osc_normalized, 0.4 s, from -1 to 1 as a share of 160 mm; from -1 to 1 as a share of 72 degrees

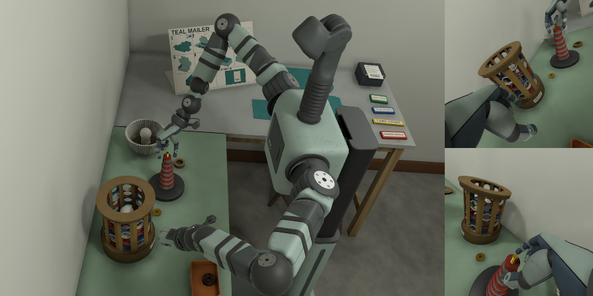R 437 -206 180, -6 45 -89, 99 14 1, 27, tips 13 11 105, 13 66 106, 5 37 62, -8 33 55. L 423 155 177, -15 -21 -97, -85 53 1, 27, tips 13 -12 104, 13 -66 106, 5 -37 62, -8 -34 55. Base. Camera 495 928 1368, -16 -69 -70, -99 11 11

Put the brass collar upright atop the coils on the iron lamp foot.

[0.004, -0.061, 0.016, 0.000, 0.000, 0.000, 0.33, 0.000, 0.000, 0.000, 0.000, 0.000, 0.000, 0.000, 0.000, 0.000, 0.000, 0.000, 0.000, -0.305, -0.331, -0.144, 0.044, -0.035, -0.041, 0.33, 0.000, 0.000, 0.000, 0.000, 0.000, 0.000, 0.000, 0.000, 0.000, 0.000, 0.000, 0.000, 0.000, 0.000, 0.000]
